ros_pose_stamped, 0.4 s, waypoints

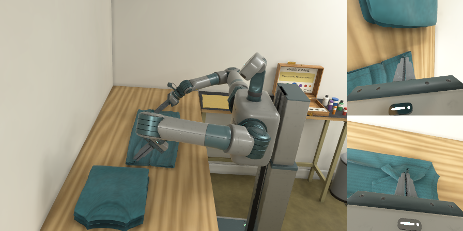R 546 -502 66, 69 4 -72, 6 -100 0, 4. L 588 1 35, 66 3 -75, 75 4 66, 4. Base. Camera 371 1413 977, 3 -90 -44, -100 -6 6
right_pose: {position: {x: 0.5461, y: -0.5020, z: 0.0655}, orientation: {x: -0.926, y: -0.026, z: -0.375, w: 0.011}}
right_gripper: {position: 0.0042}
left_pose: {position: {x: 0.5884, y: 0.0007, z: 0.0355}, orientation: {x: 0.642, y: 0.679, z: 0.257, w: 0.245}}
left_gripper: {position: 0.0042}
base: {forward: 0.0000, left: 0.0000, turn_left: 0.000}

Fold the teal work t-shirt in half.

right_pose: {position: {x: 0.5331, y: -0.5031, z: 0.0533}, orientation: {x: -0.921, y: -0.028, z: -0.388, w: 0.011}}
right_gripper: {position: 0.0063}
left_pose: {position: {x: 0.5829, y: 0.0002, z: 0.0307}, orientation: {x: 0.637, y: 0.674, z: 0.272, w: 0.258}}
left_gripper: {position: 0.0000}
base: {forward: 0.0000, left: 0.0002, turn_left: 0.000}
